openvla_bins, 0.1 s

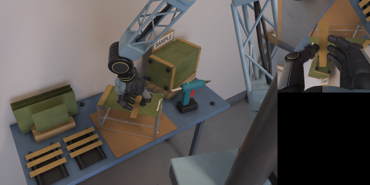R -9 38 1052, 18 54 82, -94 -15 31, 22, tips 0 -25 176, 30 19 178, 0 20 178, -30 21 178. Base. Camera 986, 3 -76 -65

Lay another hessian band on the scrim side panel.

139 124 140 119 123 127 11 128 128 128 128 128 128 128 128 128 128 128 128 128 128 128
